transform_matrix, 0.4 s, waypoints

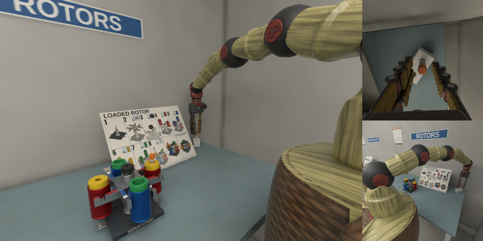R 872 -92 90, 1 1 -100, 18 -98 -1, 36. Base. Camera -45 396 349, 91 -38 -18, -39 -92 -2
matrix: 0.983 0.184 0.006 0.872 0.184 -0.983 0.006 -0.092 0.007 -0.005 -1.000 0.090; gripper: 0.036
base: 0.000 0.000 0.000

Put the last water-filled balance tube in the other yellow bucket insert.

matrix: 0.983 0.185 0.006 0.872 0.185 -0.983 0.007 -0.092 0.007 -0.005 -1.000 0.090; gripper: 0.012
